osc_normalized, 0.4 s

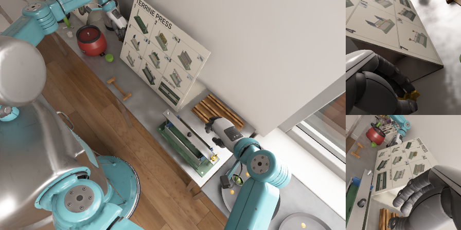R 479 -315 205, 9 26 -96, 34 90 28, 17, tips 15 31 125, 24 62 126, 6 63 125. L 597 364 49, -8 -3 -100, -26 97 0, 9, tips 15 -34 124, 24 -57 125, 6 -59 125. Base. Camera 231 -380 788, 31 31 -90, 73 -69 2

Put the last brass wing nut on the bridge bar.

[0.000, 0.000, 0.000, 0.000, 0.000, 0.000, 0.65, 0.000, 0.000, 0.000, 0.000, 0.000, 0.000, 0.000, 0.000, 0.000, -0.348, 0.106, 0.471, 0.000, 0.000, 0.000, 1.00, 0.000, 0.000, 0.000, 0.000, 0.000, 0.000, 0.000, 0.000, 0.000, 0.000, 0.000, 0.000]
